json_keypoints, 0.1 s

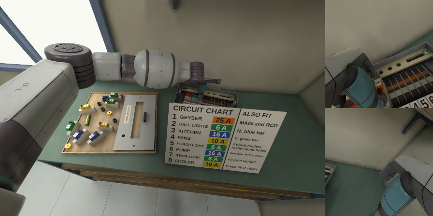R 470 -547 410, 0 0 -100, 87 -49 0, 119, tips 21 -14 152, 30 130 154, 6 130 155. L 746 -206 80, -5 -20 -98, -97 24 0, 26, tips 21 -26 153, 22 -89 155, 9 -56 78. Base. Head 3 52. Camera 197 4 623, 62 3 -79, 5 -100 0
{"right": {"points": [470.0, -547.4, 529.7, 409.6, -513.0, 409.7, 530.4, -581.7, 409.7], "thumb": [21.3, -13.6, 151.9], "index": [29.9, 129.6, 153.6], "middle": [5.8, 130.3, 154.5]}, "left": {"points": [752.4, -181.2, 197.8, 724.1, -200.2, 80.5, 768.6, -211.2, 80.5], "thumb": [21.2, -26.2, 152.7], "index": [22.1, -88.6, 155.2], "middle": [8.9, -56.3, 78.3]}, "base": [0.0, 0.0, 0.000], "head": [0.051, 0.903]}

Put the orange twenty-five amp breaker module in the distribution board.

{"right": {"points": [470.1, -547.1, 529.3, 409.6, -513.0, 409.3, 530.5, -581.6, 409.4], "thumb": [21.2, -13.5, 151.9], "index": [30.0, 129.5, 153.6]}, "left": {"points": [752.6, -180.8, 203.8, 723.9, -199.6, 86.5, 768.7, -210.7, 86.5], "thumb": [21.4, -26.1, 152.5], "index": [22.2, -88.6, 154.4], "middle": [8.9, -56.3, 78.2]}, "base": [0.0, 0.1, 0.000]}
